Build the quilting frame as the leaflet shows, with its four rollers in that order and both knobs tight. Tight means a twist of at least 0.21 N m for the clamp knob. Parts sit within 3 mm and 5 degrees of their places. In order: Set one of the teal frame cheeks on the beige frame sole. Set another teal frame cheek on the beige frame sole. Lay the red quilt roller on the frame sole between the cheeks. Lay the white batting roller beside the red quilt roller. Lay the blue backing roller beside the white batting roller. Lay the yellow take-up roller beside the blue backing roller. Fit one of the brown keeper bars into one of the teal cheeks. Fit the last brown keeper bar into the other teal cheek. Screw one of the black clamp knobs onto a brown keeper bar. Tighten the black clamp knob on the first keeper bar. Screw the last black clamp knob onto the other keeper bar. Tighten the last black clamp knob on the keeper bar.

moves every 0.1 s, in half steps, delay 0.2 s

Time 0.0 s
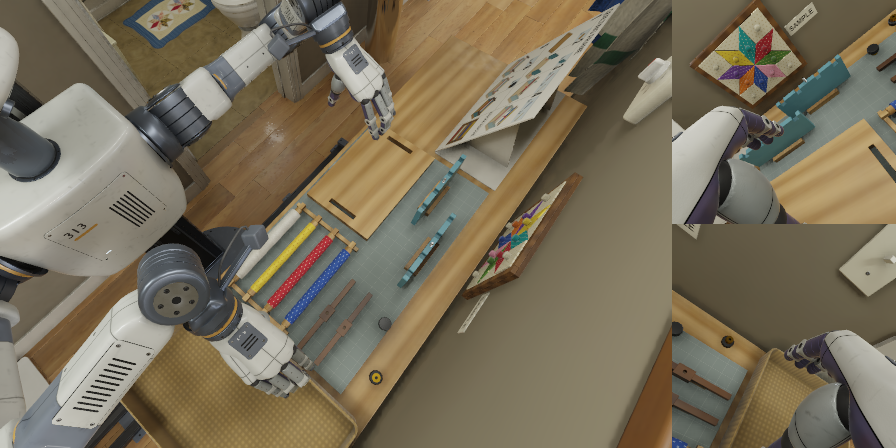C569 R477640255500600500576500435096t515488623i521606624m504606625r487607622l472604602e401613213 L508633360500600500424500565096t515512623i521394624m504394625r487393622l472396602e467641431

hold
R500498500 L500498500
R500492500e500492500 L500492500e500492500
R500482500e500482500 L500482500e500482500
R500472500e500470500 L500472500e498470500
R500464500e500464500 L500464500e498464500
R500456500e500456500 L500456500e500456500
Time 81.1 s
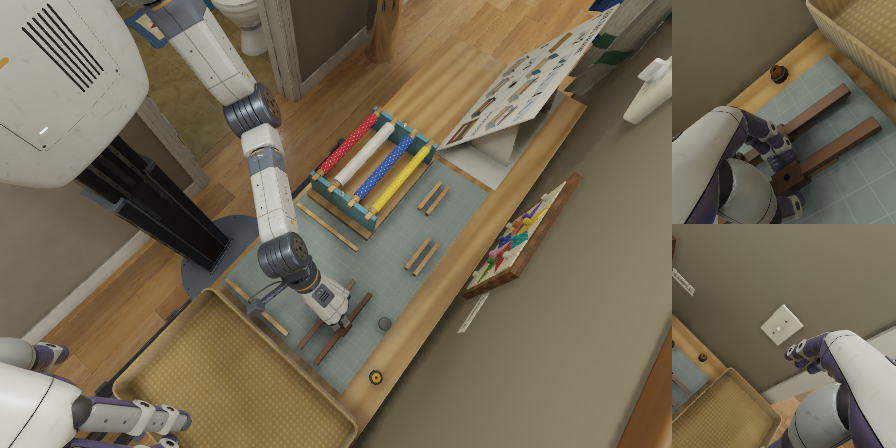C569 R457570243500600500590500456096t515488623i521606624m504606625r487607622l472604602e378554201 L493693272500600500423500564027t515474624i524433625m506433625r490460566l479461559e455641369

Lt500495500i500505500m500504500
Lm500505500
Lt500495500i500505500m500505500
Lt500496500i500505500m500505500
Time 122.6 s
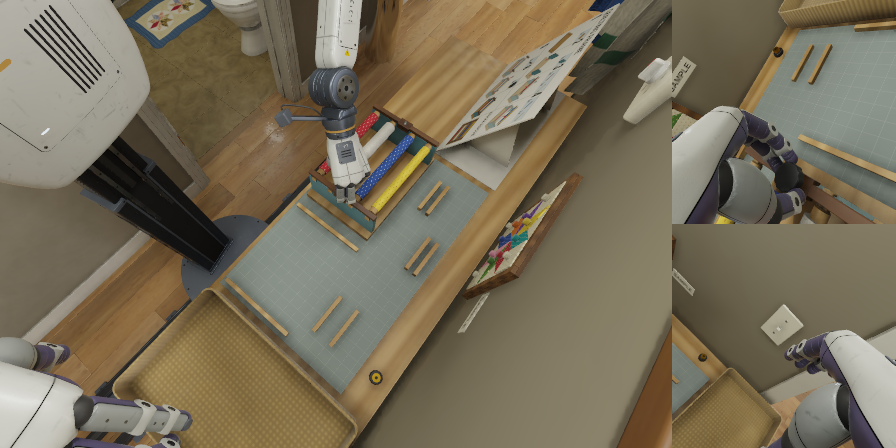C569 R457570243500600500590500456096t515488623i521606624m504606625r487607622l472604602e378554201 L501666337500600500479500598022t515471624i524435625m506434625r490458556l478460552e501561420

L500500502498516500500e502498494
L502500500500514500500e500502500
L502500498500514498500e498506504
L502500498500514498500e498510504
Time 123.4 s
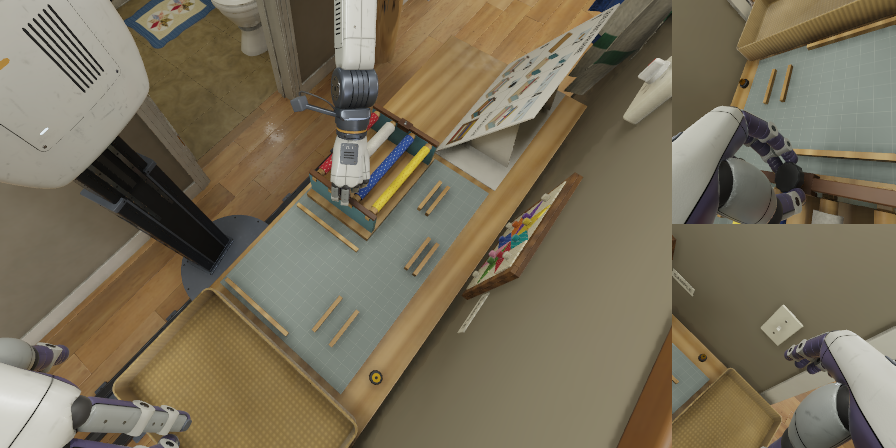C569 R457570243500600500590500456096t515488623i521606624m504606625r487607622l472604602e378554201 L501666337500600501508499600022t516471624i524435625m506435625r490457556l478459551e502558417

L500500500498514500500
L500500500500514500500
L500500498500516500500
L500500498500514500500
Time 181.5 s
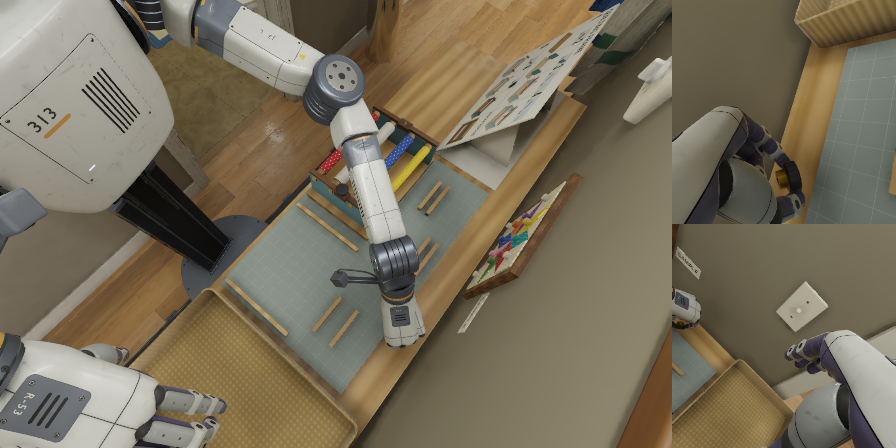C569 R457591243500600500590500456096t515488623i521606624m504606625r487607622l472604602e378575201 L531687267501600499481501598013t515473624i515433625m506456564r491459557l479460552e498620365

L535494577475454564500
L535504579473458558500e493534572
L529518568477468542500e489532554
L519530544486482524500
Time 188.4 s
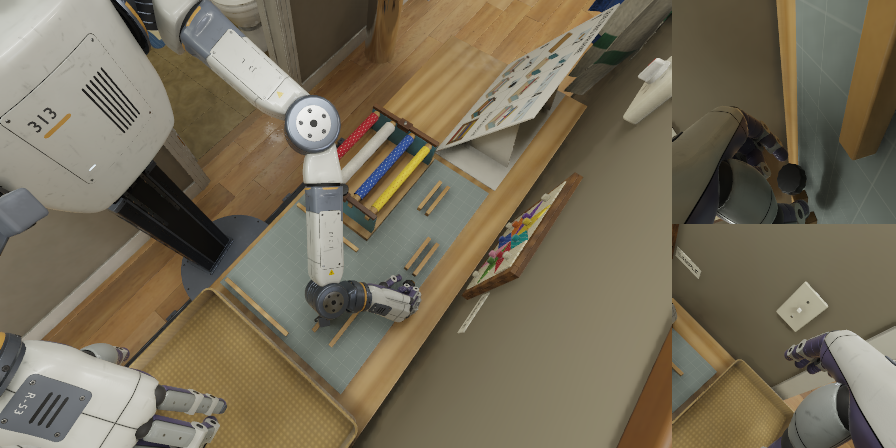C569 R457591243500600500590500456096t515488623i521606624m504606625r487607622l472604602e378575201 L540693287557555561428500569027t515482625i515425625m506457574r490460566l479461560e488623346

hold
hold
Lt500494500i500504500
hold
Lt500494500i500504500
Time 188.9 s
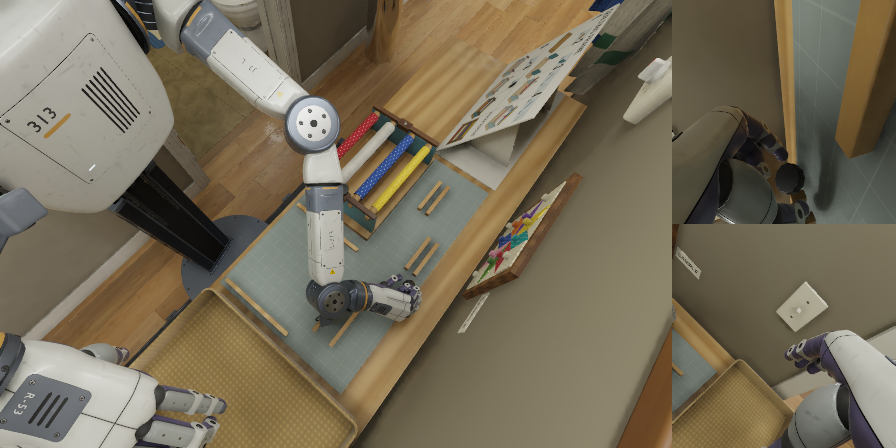C569 R457591243500600500590500456096t515488623i521606624m504606625r487607622l472604602e378575201 L540694287557555561428500569026t515482625i515425625m506457574r490460566l479461560e487624346

Lt500495500i500504500
Lt500495500i500504500
Lt500495500i500504500
Lt500495500i500504500
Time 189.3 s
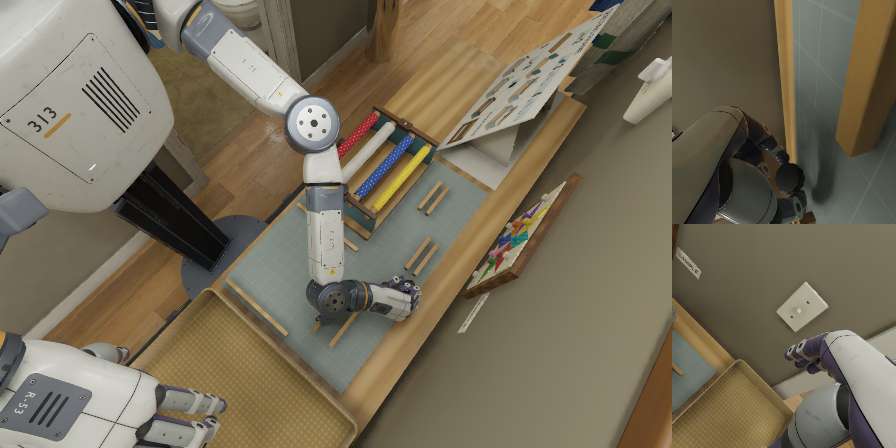C569 R457591243500600500590500456096t515488623i521606624m504606625r487607622l472604602e378575201 L540694287557555561428500569017t515475625i515429625m506457574r490460566l479461560e487624346

Lt500497499i500503499r500500499
Lt501493498i501507499m500500498r500500498l500500498
Lt501489496i501511497m500500497r500500497l501500497
L500488502t501489497m500500497r500500497
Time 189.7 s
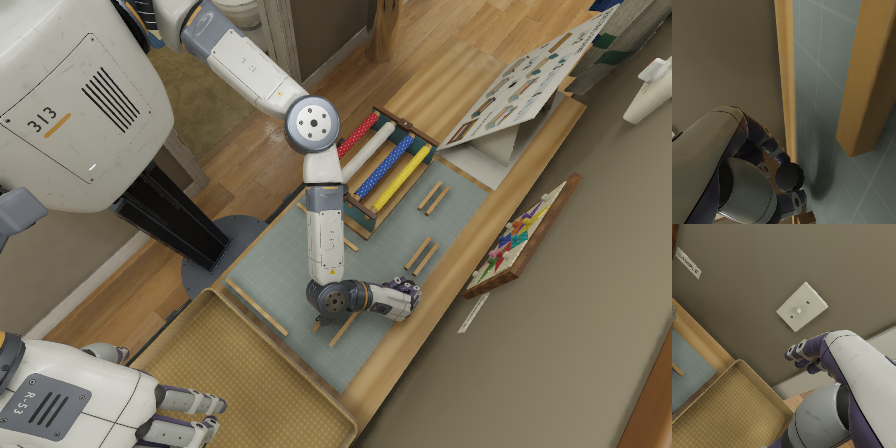C569 R457591243500600500590500456096t515488623i521606624m504606625r487607622l472604602e378575201 L540694287557555561428500569014t515472625i515431625m506457574r490460566l479461560e487624346

L500468508500498500500t501489497i501512497m500500497r500500497l501499497
L504452524496484502500m500500497r500500497
L507446546490462508500m500500497r500500497l500500498
L509444570482440510500m500500497r500500497l500500498
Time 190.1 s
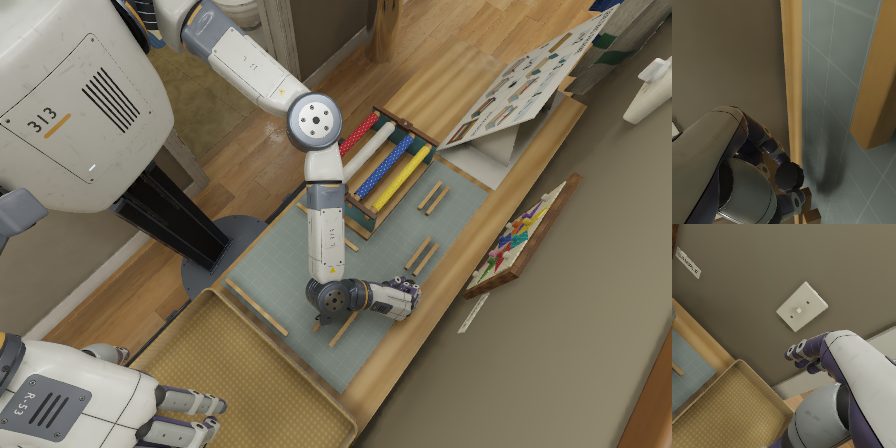C569 R457591243500600500590500456096t515488623i521606624m504606625r487607622l472604602e378575201 L540690288557555561427500568012t515471624i515432625m507457570r490460562l479460556e490621349

L511448588478424512500
L511452598474416510500m500500497r500499497l500499498e525484538
L511458602472412506500e525486542
L511462600470410500500m500500497l500499498e523492548
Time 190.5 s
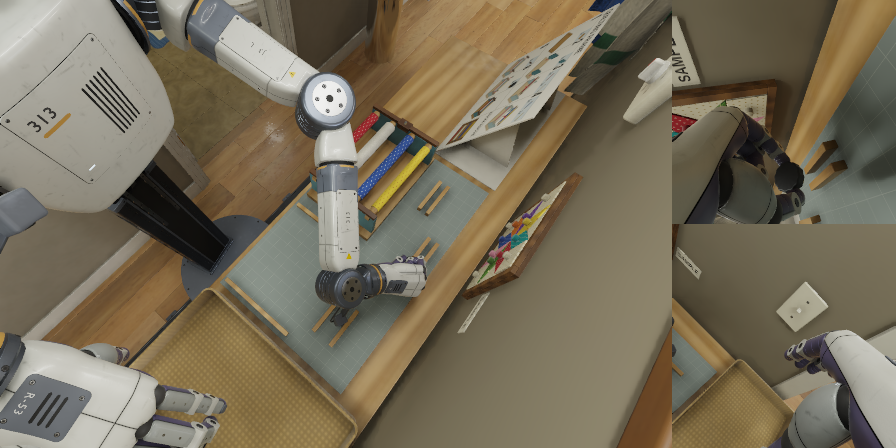C569 R457591243500600500590500456096t515488623i521606624m504606625r487607622l472604602e378575201 L540680301529565570408501538012t515471624i515432625m507457567r490460559l479460554e494619354

L509466600472408496500e519498554
L507468598472410492500m500499498r499499499e527476560
L505468596474412488500e535442566
L505468596476412484500e537422569
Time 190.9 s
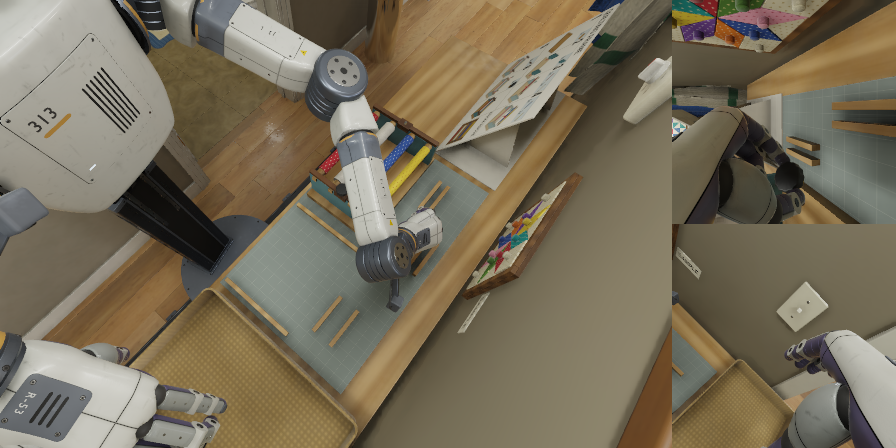C569 R457591243500600500590500456096t515488623i521606624m504606625r487607622l472604602e378575201 L541672323483581556405501470012t515471624i515432625m507457564r490459557l478459552e500615367

L503466598480410482500m500499500r500498499e529426576
L501466600482408478500e521438584
L501466598484408474500e511448592
L499468600488408472500e503454596
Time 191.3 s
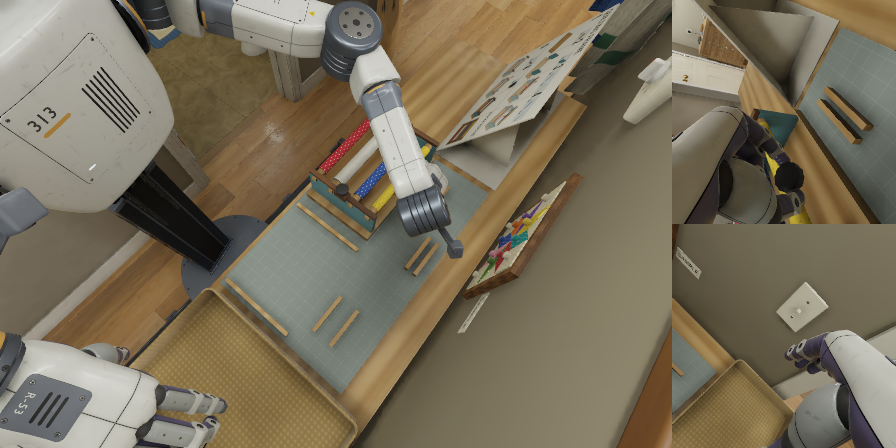C569 R457591243500600500590500456096t515488623i521606624m504606625r487607622l472604602e378575201 L541666341468591526439501421013t515471624i515432625m507455563r490457556l478458551e506601383

L497468602494410472500e495460594
L498468604500410472500e489454590
L498468606504410470500e487440584
Re502504500 L497474592506424476500e487444566
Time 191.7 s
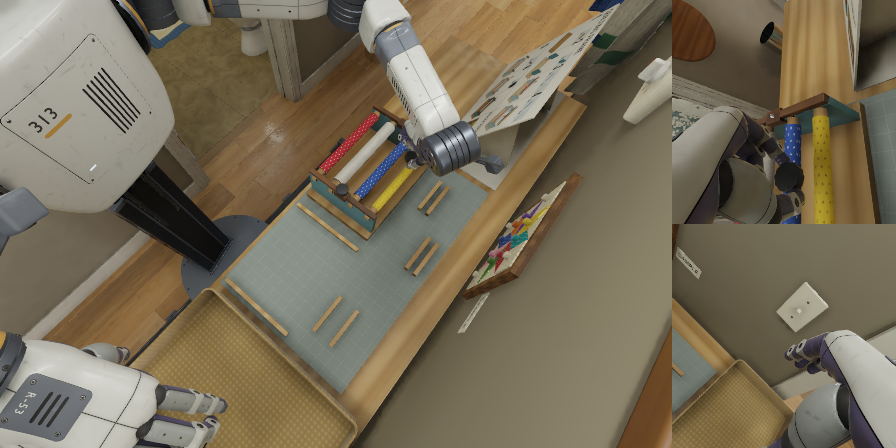C569 R457591243500600500590500456096t515488623i521606624m504606625r487607622l472604602e378575201 L541660360479598501497500400013t515471624i515432625m507455563r490457556l478458551e506592402

L497486560504454486500e489468542
L500494532504476494500e494484518
L500502520504486498500e498484504
L500500518502486498500e498480504
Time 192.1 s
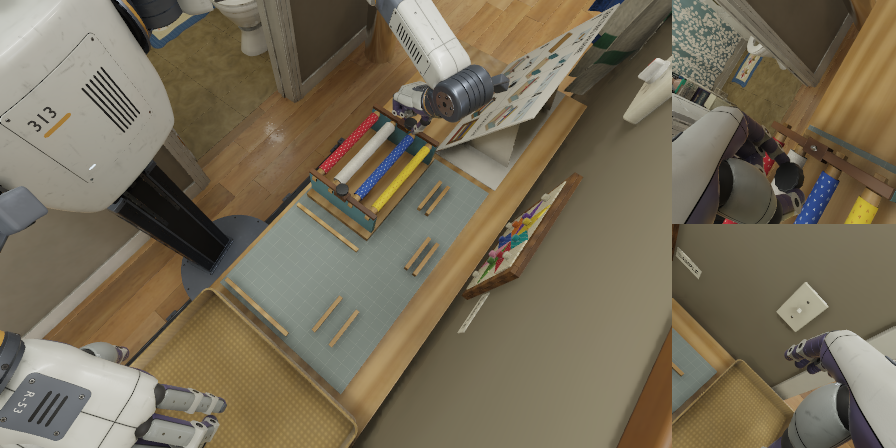C569 R457591244500600500590500456096t515488623i521606624m504606625r487607622l472604602e379575201 L541655375494600497539500408013t515471624i515432625m507455563r490457556l478458551e504585412

L500500518502486496500e498474502
L494504510502490498500e500452486
L494506506502492500500e501420458
L500500520502488496500t500489497e497402448
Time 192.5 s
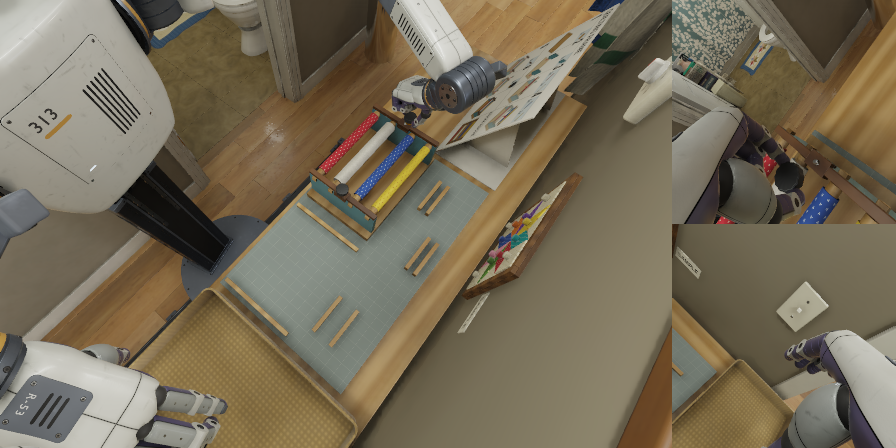C569 R457591243500600500590500456096t515488623i521606624m504606625r487607622l472604602e379576201 L541656379497600499548501412013t515471624i515432625m507455563r490457556l478458551e503581413

L506504532502486494500e494438474
L504516532502488496500e498492502
L500522522
hold
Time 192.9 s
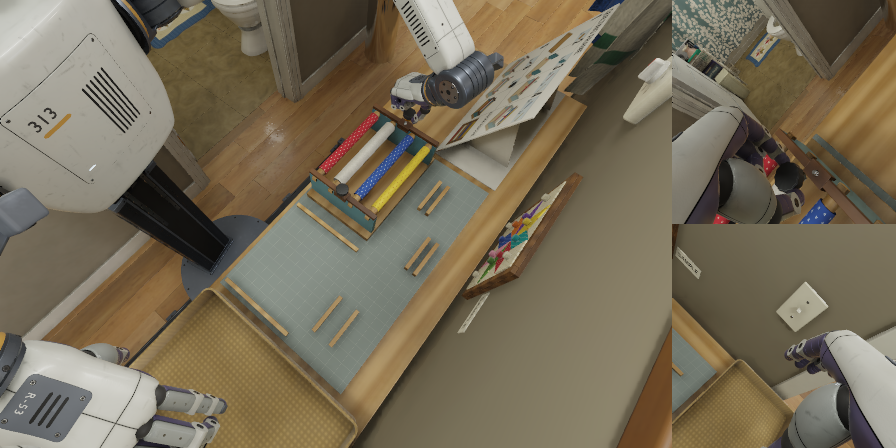C569 R457591243500600500590500456096t515488623i521606624m504606625r487607622l472604602e379576201 L541657383500600500555500417013t514471624i515432625m507455563r490457556l478458551e503567406

hold
hold
L498500498
hold
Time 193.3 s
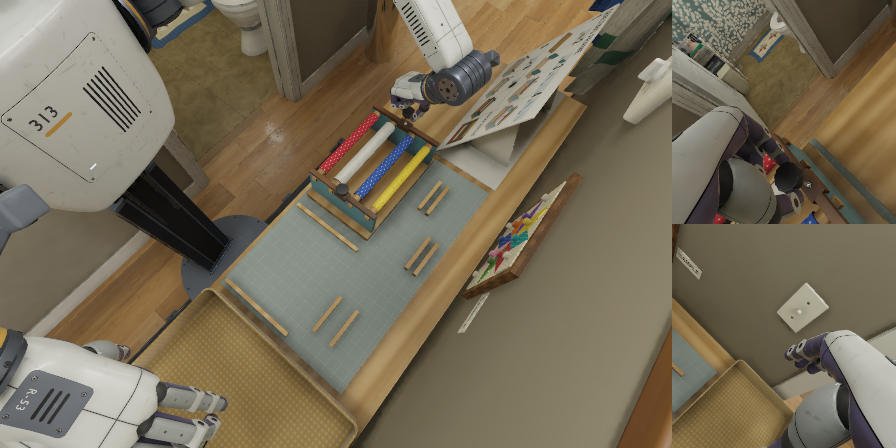C569 R457591244500600500590500456096t515488623i521606624m504606625r487607622l472604602e379575201 L542659385500600500557500418013t514471624i515432625m507455563r490457556l478458551e503568407

hold
hold
L500502502
hold
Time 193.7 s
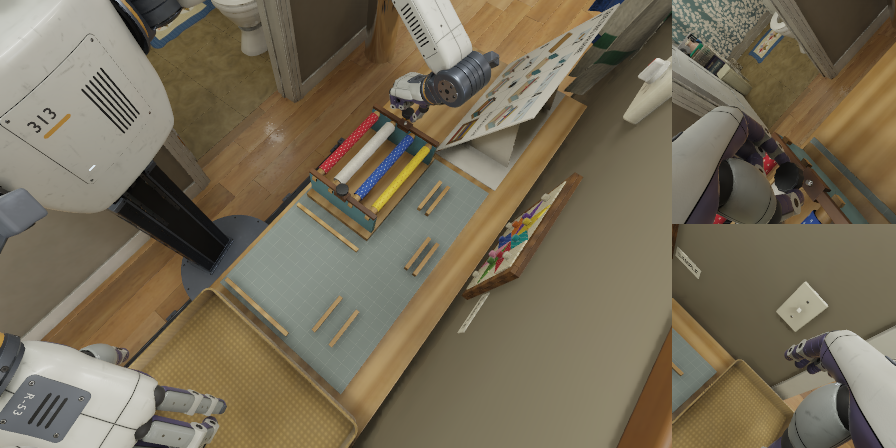C569 R457591243500600500590500456096t515488623i521606624m504606625r487607622l472604602e379575201 L541659385500600500557500418013t514471624i515432625m507455563r490457556l478458551e503568407

hold
hold
hold
L502502500
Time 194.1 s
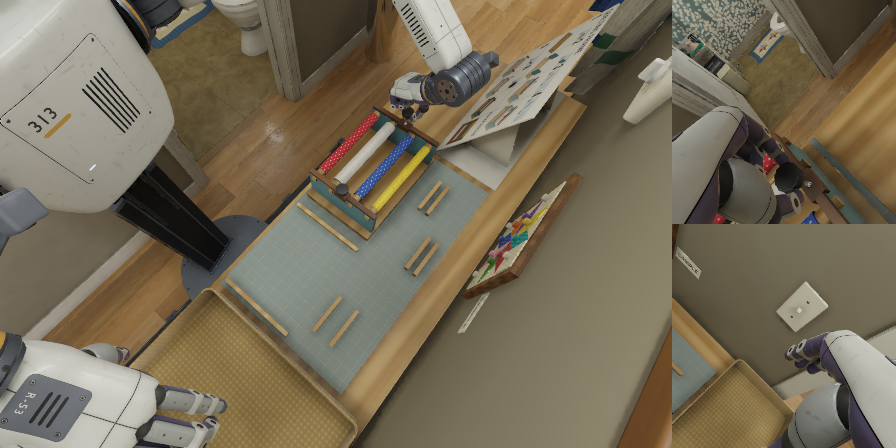C569 R457591243500600500590500456096t515488623i521606624m504606625r487607622l472604602e379575201 L541660385500600500557501418013t514471624i515432625m507455563r490457556l478458551e503568407

L504504500
L504508500500500498500e502512504
L504510500
L500512500
L500512500
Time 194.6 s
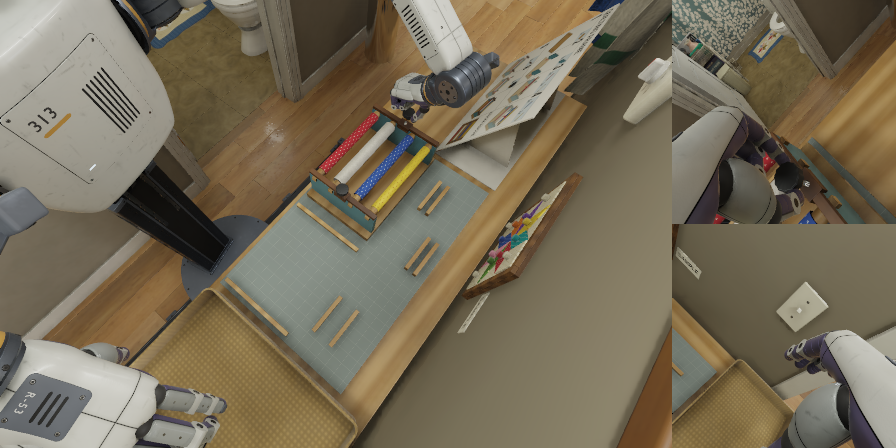C569 R457591243500600500590500456096t515488623i521606624m504606625r487607622l472604602e379575201 L542660385500600500557500418013t514471624i515432625m507455563r490457556l478458551e503569407

L500512500
L500512500
L500510498
L500510500
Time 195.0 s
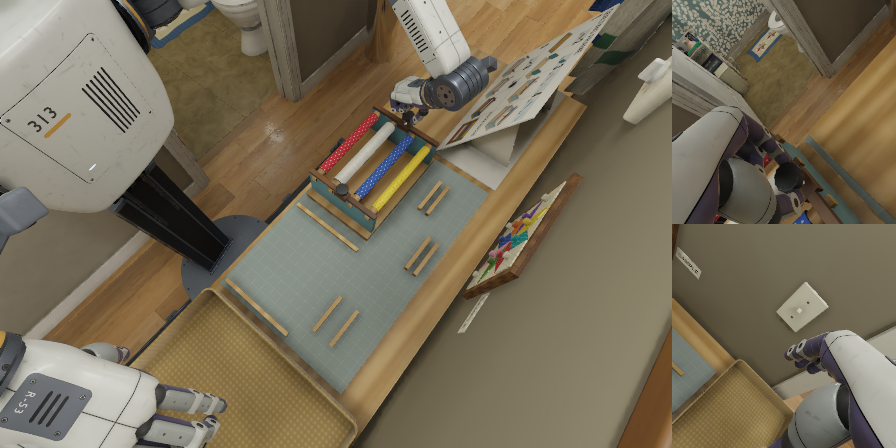C569 R457591243500600500590500456096t515488623i521606624m504606625r487607622l472604602e379575201 L542663385501600500557500418013t514471624i515432625m507455563r490457556l478458551e504571407

L500508500
L500506500
L500500500
hold
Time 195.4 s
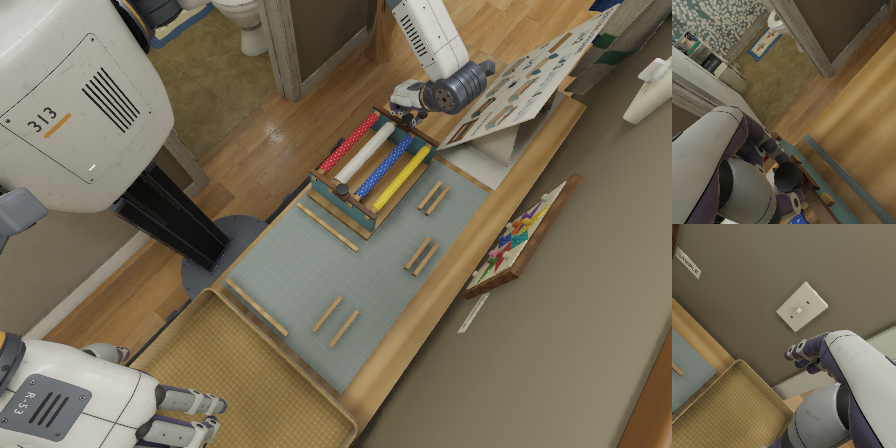C569 R457591243500600500590500456096t515488623i521606624m504606625r487607622l472604602e379575201 L542665385501600500557500418013t514471624i515432625m507455563r490457556l478458551e504572406

hold
hold
hold
hold
